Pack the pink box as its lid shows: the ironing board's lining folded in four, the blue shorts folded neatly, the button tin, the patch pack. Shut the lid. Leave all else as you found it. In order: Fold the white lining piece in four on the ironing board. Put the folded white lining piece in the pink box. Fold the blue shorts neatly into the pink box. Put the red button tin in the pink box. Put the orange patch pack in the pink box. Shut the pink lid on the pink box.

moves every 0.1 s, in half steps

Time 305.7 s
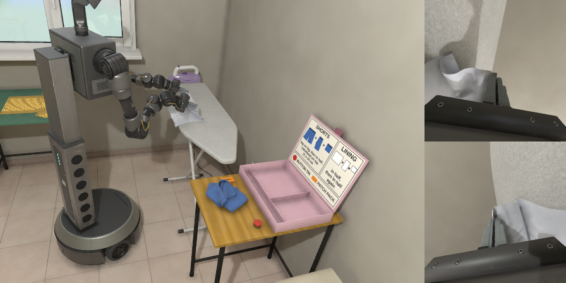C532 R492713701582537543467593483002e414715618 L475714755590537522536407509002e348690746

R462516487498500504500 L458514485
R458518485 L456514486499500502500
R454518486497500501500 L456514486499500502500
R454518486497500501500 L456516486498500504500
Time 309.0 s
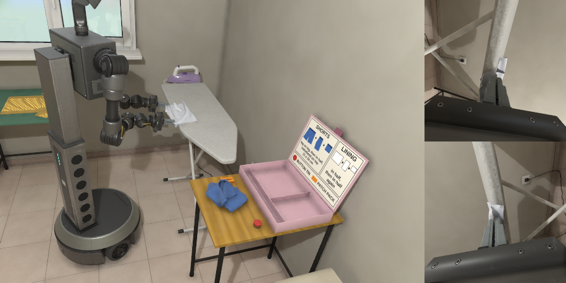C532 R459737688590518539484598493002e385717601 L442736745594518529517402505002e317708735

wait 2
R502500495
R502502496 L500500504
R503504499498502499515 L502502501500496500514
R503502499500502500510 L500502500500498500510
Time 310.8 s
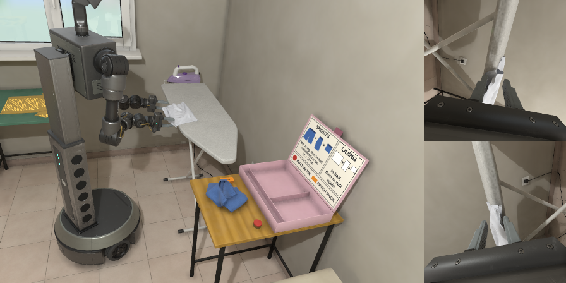C532 R457737687591518538484598493034e383717601 L440736744594518530517402506034e315709735

R474498490500500500504 L468498492500500500504
R474498490 L469498490
R478498490499500502508 L473498492499500502508
R486494492496496509500 L481494498499500508500
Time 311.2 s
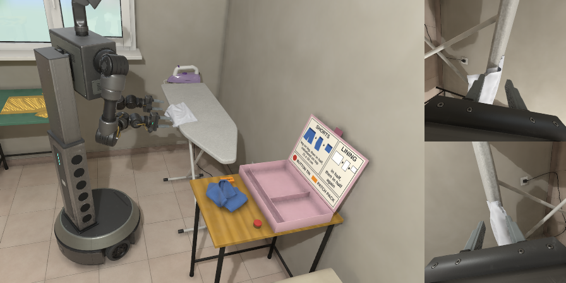C532 R452737685591518538483598493046e379716599 L433736743594519530518402506046e309709736

R495490496493492515507 L490490502495500515507
R501486498490490517500 L495488506494500519500
R501486498489488519507 L497488507493500521507
R501486498491488520500 L494488508495500522500
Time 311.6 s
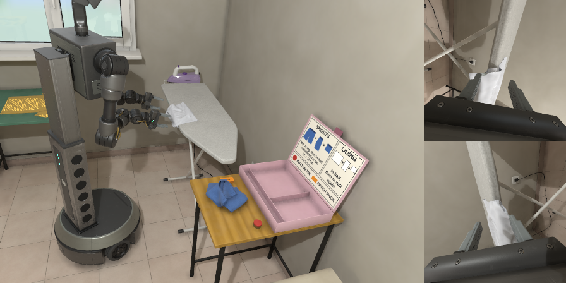C532 R451734684585532542472595485060e380716595 L432734744590532529530405510060e307707740

R501488498492488518500 L492490507495500522500
R500492500495494511500 L497494503
L499496502498500504500
R500500500499500502500
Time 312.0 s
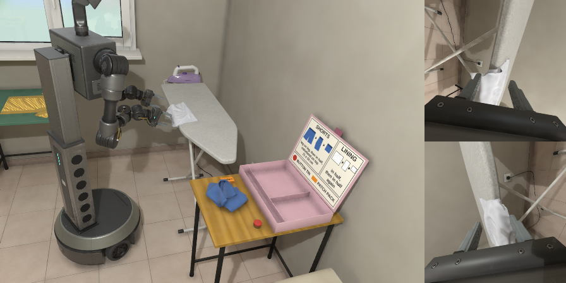C532 R451732684579541545465591480060e382716594 L431732744587541528539409512060e308705743

hold
hold
hold
R500494500e507496499 L500496500
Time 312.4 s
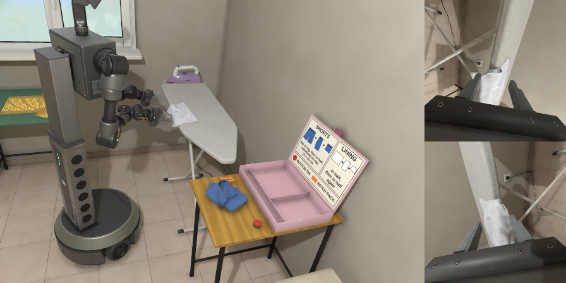C532 R451732684579541545464591479060e382716594 L431732745587541528539409512060e308705744

R500482500e507482499 L500482500e501480503
R500466500e503466499 L500466500e501464503
R500452500e500458500 L500452500e501456503
R500446500e498456504 L500448500e501456503
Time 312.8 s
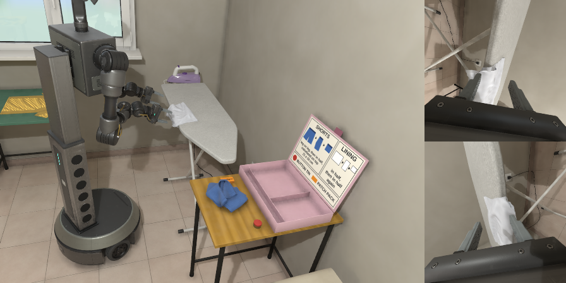C532 R451726684579541545464591479060e383710594 L431726745587541528539409512060e308699744

R500450500e497458501 L500450500e501456503
R500456500e498458499 L500456500e500458500
R500458500e500458500 L500458500e500458500
R500458500e501458498 L500458500e500458500
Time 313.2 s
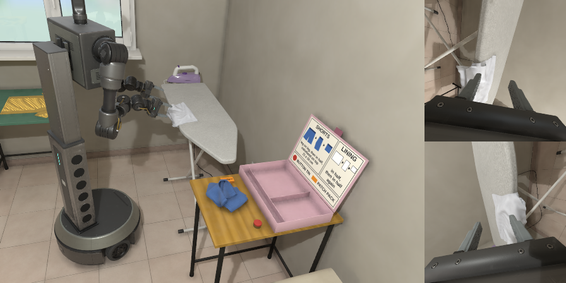C532 R451716684579541545464591479060e382701595 L431716745587541528539409512060e308690744

R500464500e502458496 L500464500e501460498
R500478500e502464495 L500478500e500466496
hold
hold
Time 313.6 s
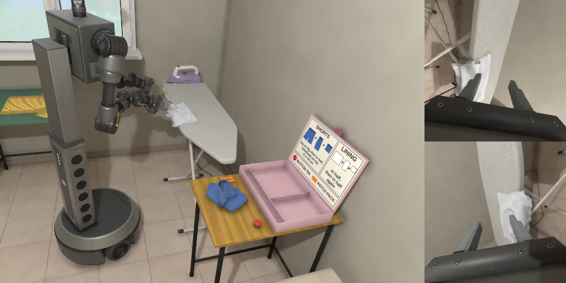C532 R451711684579541545464591479060e383694594 L431711745587541528539409512060e308683744

hold
hold
hold
R514502508494496508504 L514502504498504510504
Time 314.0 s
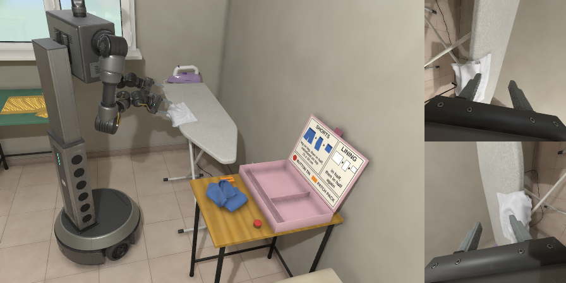C532 R451711684579542545464591479060e383695594 L431711744587542528540409512060e308683744

R530506516488490517507 L526504510495508522507
R540508523485488519500 L535506516495510526500
R541510521484488521503 L535510516494510528503
R537508519484488521500 L533508515492510527500
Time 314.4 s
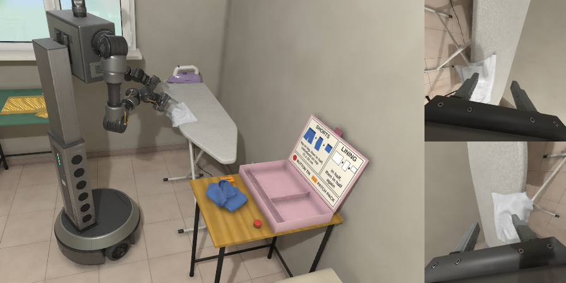C532 R460713688568558546453582466070e392696600 L438712748579558520557419513070e317678750

R534504518486488522504 L528504515493510525504
R533504519486488522500 L526504514495510526500
R536506518484488521503 L529506513495510526503
R536508518484488521500 L529508513492510527500
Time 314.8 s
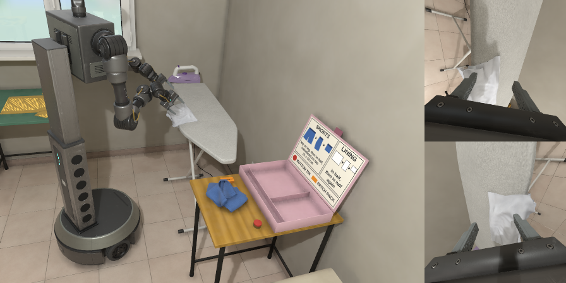C532 R467714692554572544445569453077e403696607 L444714751568572512571431511077e330673753

R534506518486488520500 L527506512493510525500
R520502509492492514500 L516500507497506516500
hold
L496500498499500502500
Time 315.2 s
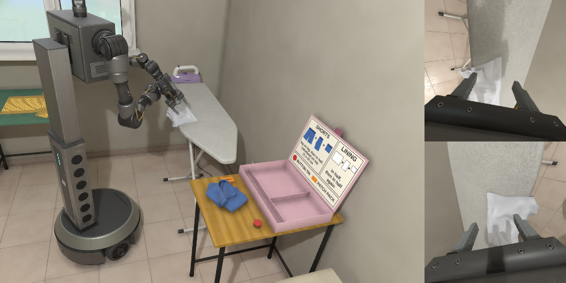C532 R471715694545579542442562447077e407695613 L447714752561579508578439510077e340668753

L496498498
hold
R502500501
Re515502496
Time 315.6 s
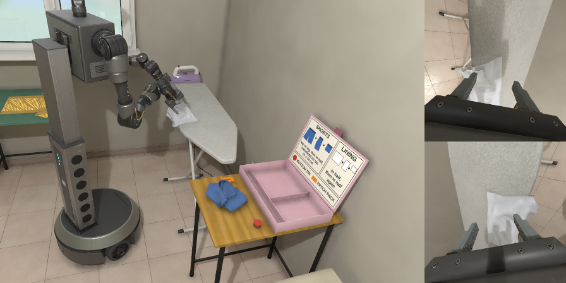C532 R471714694545579542442562447077e407695612 L447714752561579508578439510077e340668753

R500498500e532506493 Le501508503
Re549512489 Le503514503
Re568512485 L500496500e505520504
R502498501e590510481 Le506522505
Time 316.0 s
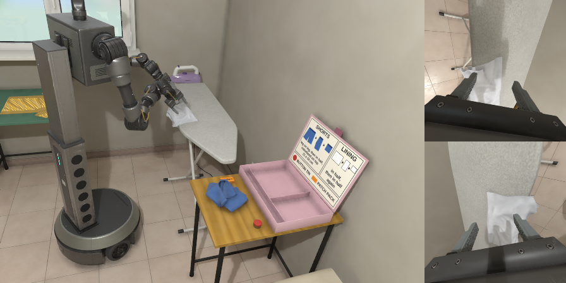C532 R470714694546578542442562447077e417697610 L447714752561579508578439510077e341671753

Re605504482 Le508524506
Re609498483 Le511526505
Re601496486 Le513528506
R498498499e585498492 Le513528506
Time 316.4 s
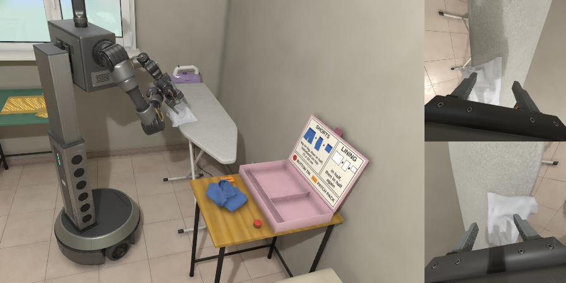C532 R471714694546578542442562447077e439697606 L447714752561579508578439510077e343676754

R498498499e567502498 L500500500e515526505
Re550504501 Le515522505
R499500502e536508503 Le513518506
R497500501e523508502 Le509514504
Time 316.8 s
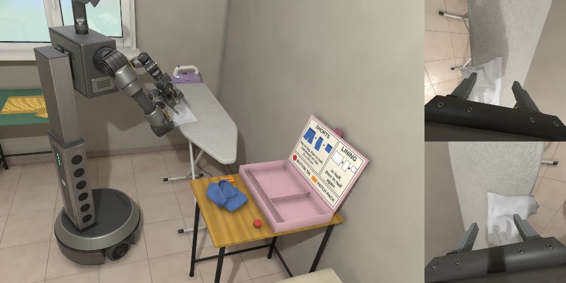C532 R471714694546578542442562447077e451698605 L447714752561579508578439510077e346681756

Re517508501 L500502500e507512503
R498500499 Le504508502
hold
L500498500
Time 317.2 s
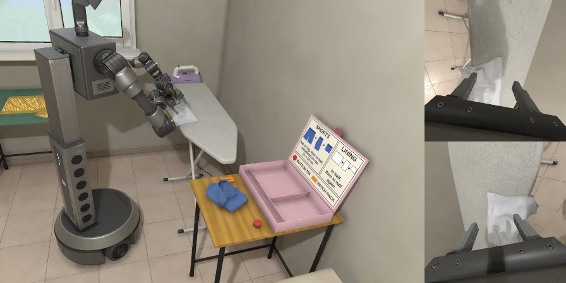C532 R471714694545578542442562447077e453699605 L447714752561579508578439510077e347683756

hold
hold
R499500502500502500500 L498502499498498499500
R500502509504512506500 L495502496492490494500
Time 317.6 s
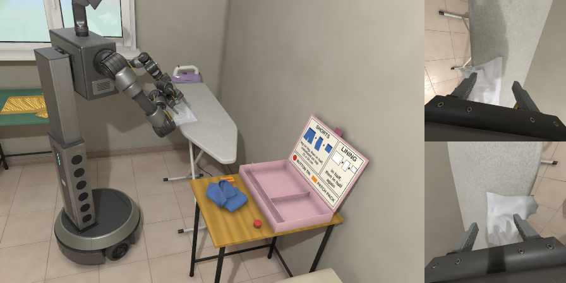C532 R470715694546579542441562448077e453698606 L447714752561579508578438512077e347683756

R502502514510522511497 L492504494484482491497
R501502518513526515500 L490504493481478489500
R500502520513528515500 L490504493481478489500
R501502518513528515500 L490504493481478489500
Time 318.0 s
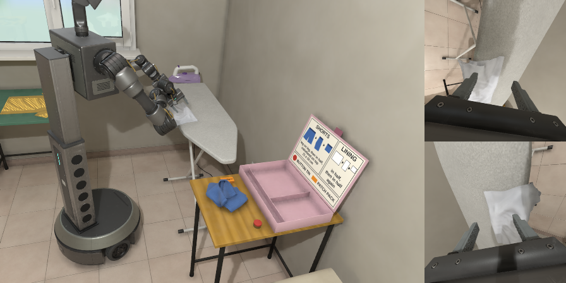C532 R471715698546580540426559467074e453698610 L445715750566575507569436532074e342688753

R501502516511528514497 L490504493481478489497
R499502517511528514500 L491506491481478489500
R500502520513528515500 L490504493482476487500
R501502518512528517500 L490504493482476487500
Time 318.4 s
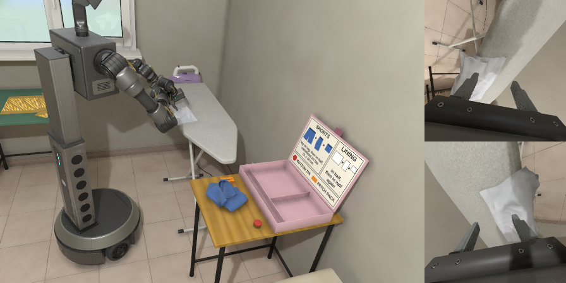C532 R471716702545581538416552489071e454697615 L443716749571570509557436552071e336695749

R499502517512528517497 L490504493481478489497
R501502518513528515500 L490504493479478488500
R501502518511528514500 L491504491479478488500
R501500518511526514500 L490504493481478489500
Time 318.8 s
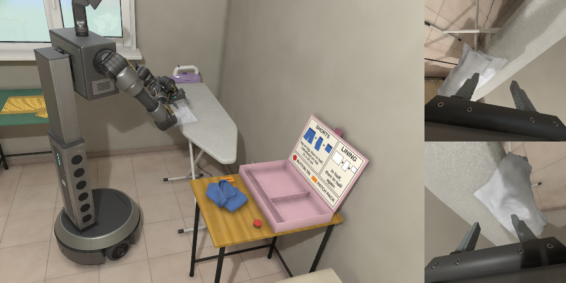C532 R471716706544583536410542511068e453697620 L441717747575566510542442570068e331701744

R501502518513526515497e499496526 L490504493482476487497
R499504517513528515500e497496525 L490504493482476487500
R500502520511528514500 L490504493481478489500
R501502518511528514500 L490502493481478489500
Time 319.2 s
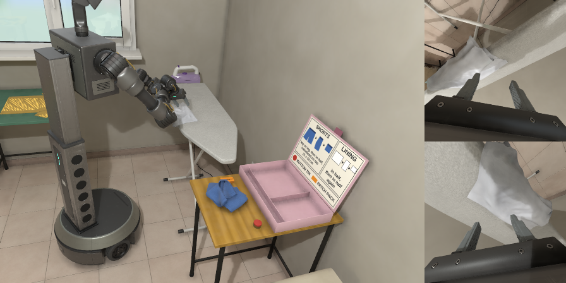C532 R471717710542584535411531533065e452696626 L439718746578561514524450583065e325706738

R501502518513528515497 L490504493481478489497
R501502518513528515500 L490504493482476487500
R501502518513528515500e482508520 L490504493482476487500
R501502518511528514500e482508520 L488504492481478489500
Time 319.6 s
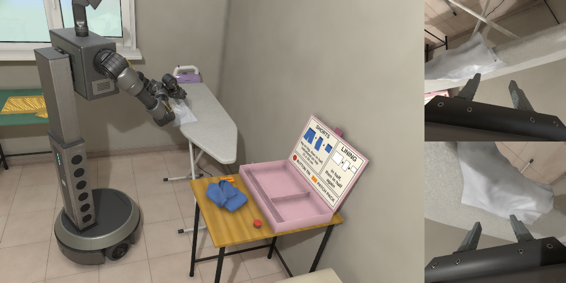C532 R472717713540585534417517553062e449697631 L437719745580557519505462592062e320710731

R499502517511526514497e486502522 L489504495481478489497
R500502520513528515500e487500525 L489504495481476489500
R500502520513528515500e481504522 L489504495482476487500
R500502520513528515500 L488504492482476487500
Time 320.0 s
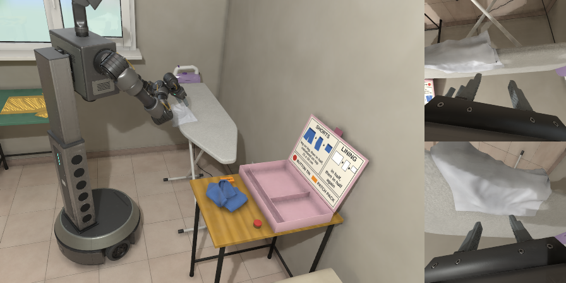C532 R472718717538586534429503570059e446698636 L434720744581554525487476596059e316713724

R499502517513528515497 L487504494481478489497
R499502517511528514500 L487504494481478489500
R501502518511528514500e479504521 L489504495481476489500
R502500521513528515500 L490506493481476489500
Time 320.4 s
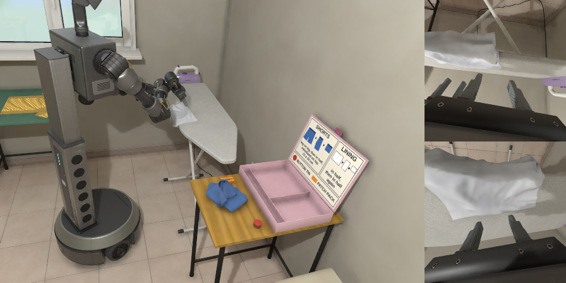C532 R472718721535587534446489583056e442698641 L432721742580551530469492595056e314716716

R500502520511526514500 L489506495480478486500
R497502521506514507500 L494508495481482485500
R496504524499504502497 L497508497480484482500
R495504526 L500510496479486479500
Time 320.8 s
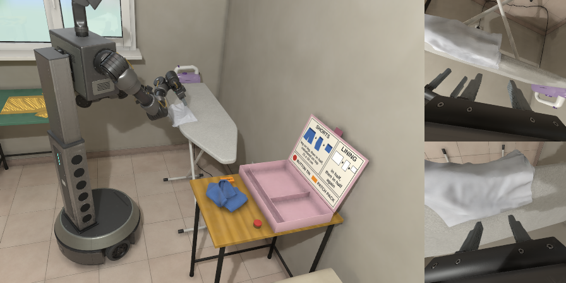C532 R471719726534588534454484587054e438698646 L430722741582547533457511590056e313717708

R497504525496500500500 L498512495479486479500
R496504524496500500500 L498510495479486479500
R497502527 L499510493479486479503
R495502526496500500500 L498510495479488479500
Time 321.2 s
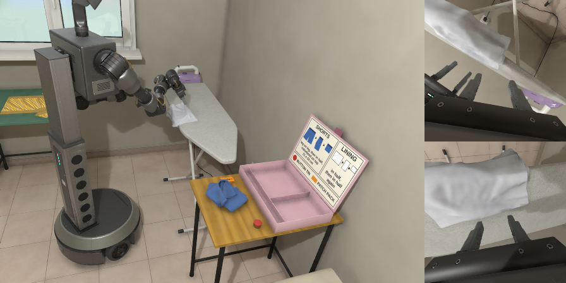C532 R471720732534589531454486588053e434696652 L430725740585539535452532582059e310718701

R495504526 L497510497479488479500
R497504525496500498497 L497510497479486479500
R495504526 L498510495479486479500
R496502524496500500500 L498510495479488479500
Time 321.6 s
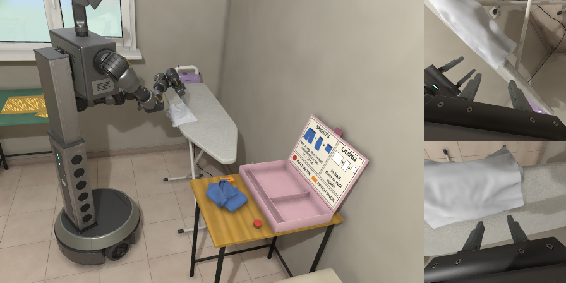C532 R470721737534589529454489588050e431693658 L430727739587532537451552570059e309718695

R496504524 L498510495479488479500
R497504527496500500500 L497510497476486480500
R495504526 L497510497476486480503
R495502526497498501500 L497510497479486479500
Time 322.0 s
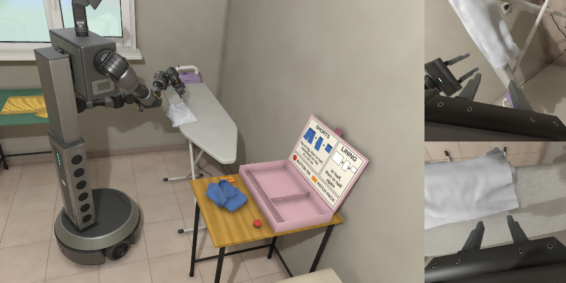C532 R469722743534590526454492589050e427690665 L429729739587526541453570555062e309718689

R496504524496498500497 L497512497479486479500
R497504525 L497512497479486479500
R497504525498500499500 L497510497479486479500
R496504524496500500500 L497510497479486479500
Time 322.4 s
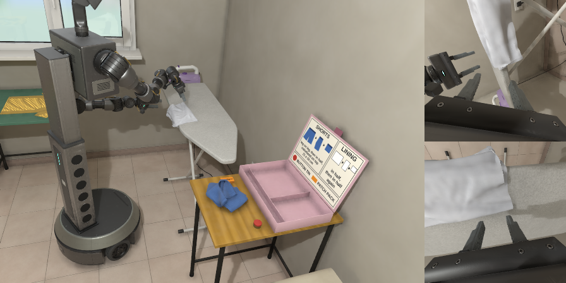C532 R468723748533591524454494588047e423687670 L429731738586520546460584538062e310717683

R495502526 L498510495479488479500e503498484
R495502526496500498500 L497512497479488479500e499500497
R496504524e494482517 L496512498480488482500e499500502
R497500516498500499500e509496500 L498506499487492490500e501500503
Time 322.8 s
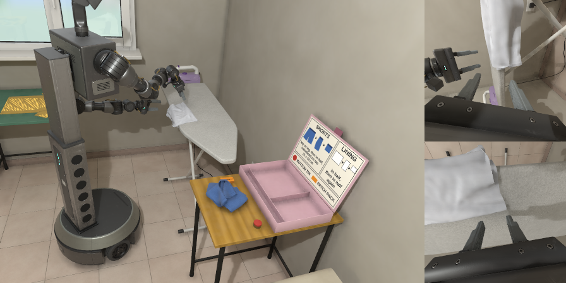C532 R467723754534592521454497589047e421682675 L428734737585516551470593521062e310717681

R498500504499500502500e521510483 L498500499495496496500
R501500498e524516476 L501500498
Re522516477
Re520514480
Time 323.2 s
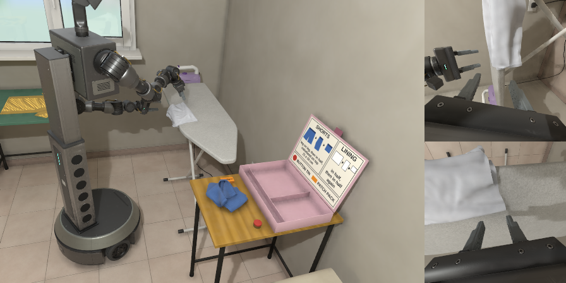C532 R467724754533592521454497589047e425684672 L428734737584515552471593520062e310717681

Re519510482
Re516506483
hold
R499500502e511500494 L501500498498498499503
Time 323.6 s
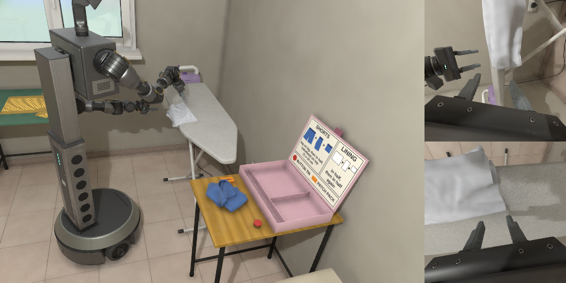C532 R467724754533592521454497589047e429685669 L428734737584515552471593520062e310717681

R499502513498500499500e510490507 L498506499489494491500e500502500
R499502522497500501497e504478520 L496510498481490483500e500502504
R495504526497498501500 L495512498479486479500e503500503
R494502524497500501500 L496510498481488483500e505500502
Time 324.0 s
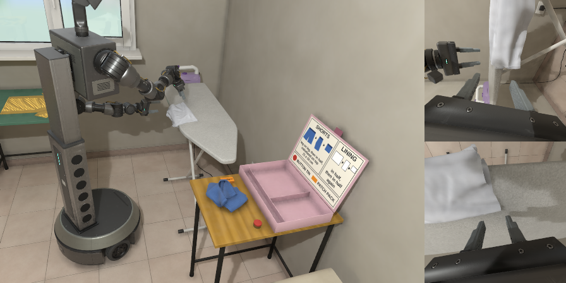C532 R467724758533592519454498589044e430681672 L427736737582513556481598505065e311717681

R496502514497500501500 L499506497490494489500e500502513
Le497504527
R499500502 L498500499496498498500e497504527
R497502512498500499500 L498504499491492491500e505500504
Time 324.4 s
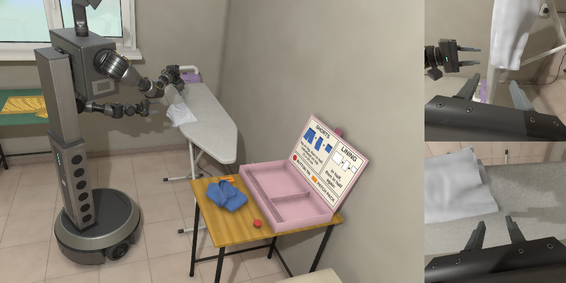C532 R466725760533593518454499589044e429679674 L427736736581512558485599501065e310717685

R496502518 L496508498484490486500
R498500514 L497506497489494491500
L498502499495498496500
hold
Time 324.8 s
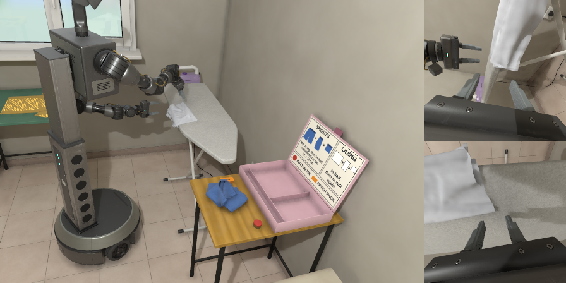C532 R466725762533593517454500589044e428675677 L427737736579511560492599493065e311717683

hold
R501504498499500502497 L507506499503500499512
R500508500498500504496 L512512497503500497523
R500508500498500505500 L512514497502500496500
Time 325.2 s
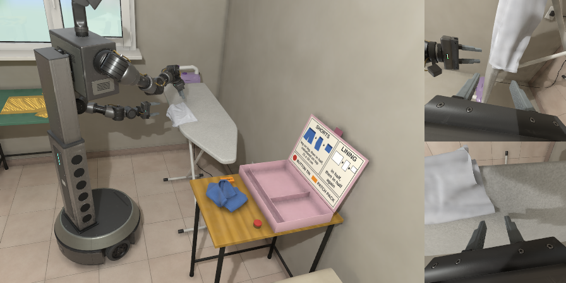C532 R466726762532593517454500589040e428675678 L429739736579509561493600495073e313717683

R500508500 L512514497502500496533e517500512
R500508500498500504500 L512516497503500497500e517500516
R500510500498500504500 L512514497503500497500e518500519
L508508497e511502529
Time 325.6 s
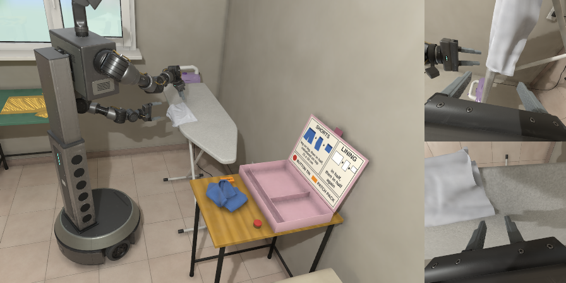C532 R466728762529594515454500589040e428673679 L431742735579506561496600497099e317717686

R500502500497500501497 Le504504544
Le503502552
L499500502e506500553
R500500500 Le509498552
